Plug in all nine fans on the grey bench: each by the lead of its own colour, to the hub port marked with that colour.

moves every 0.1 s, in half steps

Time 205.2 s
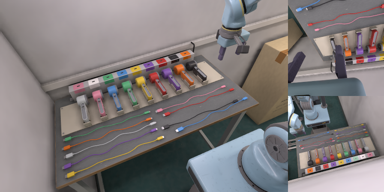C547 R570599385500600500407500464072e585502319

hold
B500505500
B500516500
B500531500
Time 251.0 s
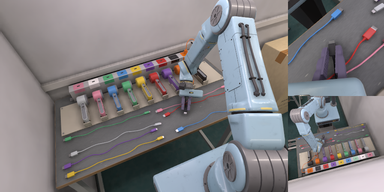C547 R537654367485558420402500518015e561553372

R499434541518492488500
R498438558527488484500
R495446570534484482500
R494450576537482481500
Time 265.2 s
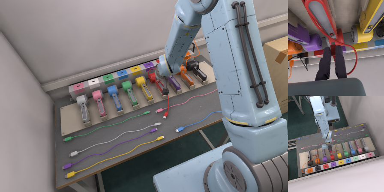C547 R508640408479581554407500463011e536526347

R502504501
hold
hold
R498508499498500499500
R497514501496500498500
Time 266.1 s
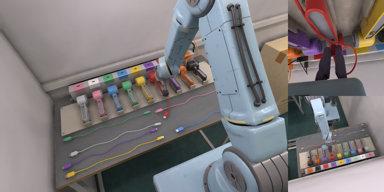C547 R508644408479583553407500463011e535528350

R500514500
R500520500
R500526500
R500526500
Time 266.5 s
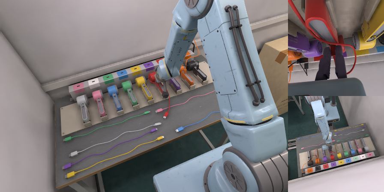C547 R508645408479582554407501463011e534530351

R500526500
R500524500
R500512500
R500500500
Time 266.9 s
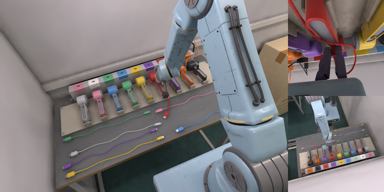C547 R508645408479582554407501462011e534529351

R500496500
hold
hold
hold
hold
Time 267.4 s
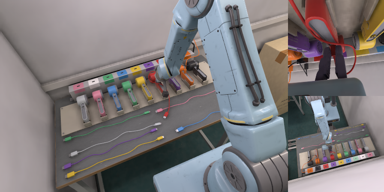C547 R508645408479583552407500463011e535529351

R500502500
R500504500500500500510
hold
R500502500
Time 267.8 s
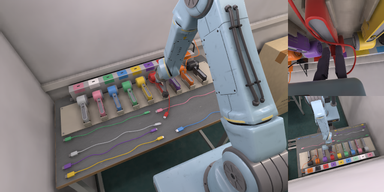C547 R508645408479583552407500463013e534529351

hold
R500500500
R501488494
R500472485497500501500
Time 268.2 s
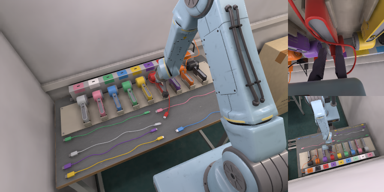C547 R508645408479583552407500463021e535528350

R505446469488502501500
R510428458479506502500
R512430444468510508500
R513446436457512514500
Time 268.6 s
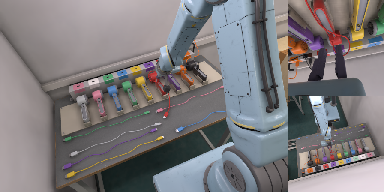C547 R510631399479589541406492467021e541518338

R512462439453514512500
R507476444453516507503
R503492453452518500500
R506502463453518497500
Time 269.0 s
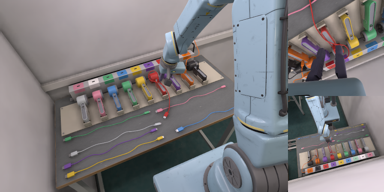C547 R512625387477597511404478485024e547514334

R504508467454516495500
R505512469453518492500
R503516473453520492500
R502516475452518494500
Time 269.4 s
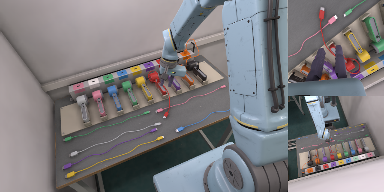C547 R513628380481596480402482507024e544518340

R503516477454518495500
R503518477453520497500
R503520477452522499500
R504524480453524501500
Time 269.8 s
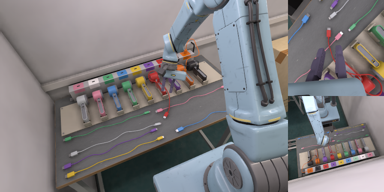C547 R514631375477584450404490527024e544527351

R505532478454524506500
R503544477456524506500
R503562484464520506500
R503572488473516507500
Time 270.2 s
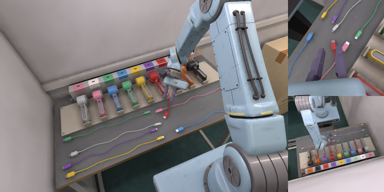C547 R514641370464563432411498545024e548540364

R501558492485510504500
R502538496495504502500
R500520500
hold
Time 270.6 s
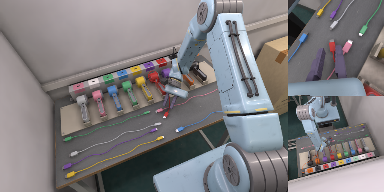C547 R515651369459557429413500550024e549550370

R500500500
hold
R499502497
R495510491499504497500
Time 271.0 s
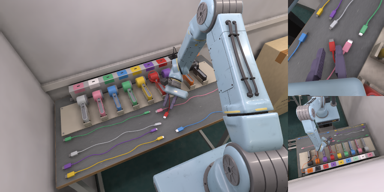C547 R515651369459557429413500550024e549550370

R494522484499510497500
R492530483500510500500
R495532487500508500500
R497526492
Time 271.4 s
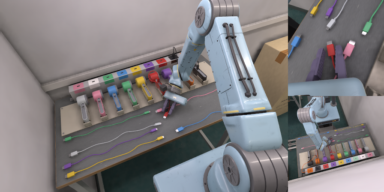C547 R513658366455557432417501555024e549553372

R500520496500502500500
hold
R500504500
R500504500501500498476
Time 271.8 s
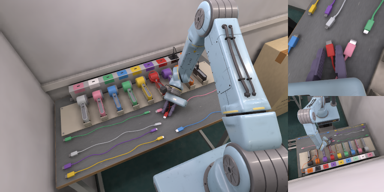C547 R513659366454557432417500556024e549554373

hold
hold
hold
hold
hold
